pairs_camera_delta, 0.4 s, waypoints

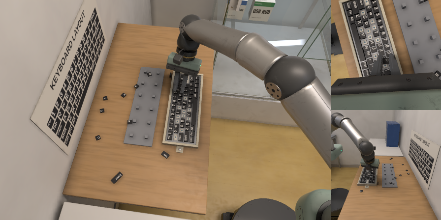R 50 -80 909, -14 81 56, -94 -28 17, 15. Base. Camera 1652, -1 -49 -87

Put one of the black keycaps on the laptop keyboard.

position x=+9 y=-5 z=+12 rotation rx=+0.0 ry=-5.6 rz=-9.8 grip=-15 | base forward=+0 left=+0 turn_left=+0.0
